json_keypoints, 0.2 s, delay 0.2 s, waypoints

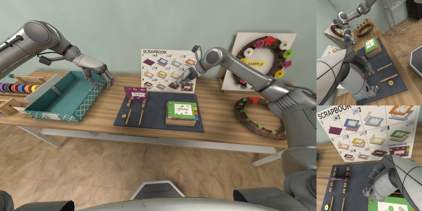R 640 -131 188, -23 77 -59, 80 -19 -57, 5, tips 16 35 134, 17 66 136, 7 47 80, -11 43 71. L 560 240 247, 0 0 -100, -3 100 0, 36, tips 14 -24 134, 25 -76 135, 7 -77 135, -11 -44 71. Base. Head -3 48. Camera 134 -4 569, 67 -3 -75, -5 -100 0
{"right": {"points": [667.5, -224.0, 258.8, 629.4, -128.7, 195.4, 649.7, -133.5, 181.0], "thumb": [16.1, 35.2, 133.8], "index": [16.9, 66.0, 135.6], "middle": [7.0, 47.5, 79.8], "ring": [-10.5, 43.3, 71.1]}, "left": {"points": [560.1, 240.0, 367.3, 558.9, 268.1, 247.3, 560.7, 212.3, 247.2], "thumb": [14.3, -24.5, 133.7], "index": [25.2, -76.1, 135.2], "middle": [6.5, -76.9, 135.0], "ring": [-10.6, -43.6, 71.3]}, "base": [0.0, 0.0, 0.000], "head": [-0.052, 0.837]}

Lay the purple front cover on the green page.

{"right": {"points": [664.1, -112.3, 267.6, 652.0, -30.1, 180.1, 677.4, -34.4, 176.4], "thumb": [16.0, 35.1, 133.8], "index": [16.5, 65.7, 135.0], "middle": [7.0, 47.4, 79.8], "ring": [-10.6, 43.9, 71.0]}, "left": {"points": [559.6, 240.3, 367.0, 559.4, 267.9, 247.0, 560.7, 212.5, 247.1], "thumb": [14.1, -24.9, 133.9], "index": [25.2, -76.3, 135.2], "middle": [6.5, -76.1, 135.1], "ring": [-10.6, -43.6, 71.9]}, "base": [-0.1, -0.2, 0.000], "head": [-0.048, 0.835]}
